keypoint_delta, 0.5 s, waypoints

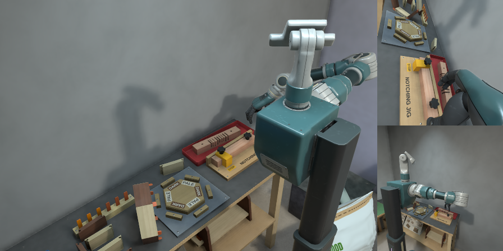R 288 979 1371, 1 100 1, -100 1 -4, 70, tips 15 4 124, 23 89 125, 6 90 125, -10 40 66, -21 39 60. Base. Camera 1186, -3 59 81, 100 5 0

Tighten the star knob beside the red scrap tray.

done
